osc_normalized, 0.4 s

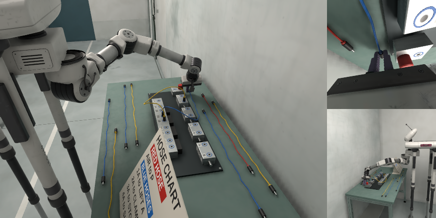R 801 358 32, 6 47 -88, -100 10 -2, 12. Base. Camera 401 -722 648, 18 82 -55, 97 -23 -2

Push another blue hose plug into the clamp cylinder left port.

[-0.040, -0.068, 0.534, -0.547, -0.040, 0.269, 1.00, 0.000, 0.000, 0.000]
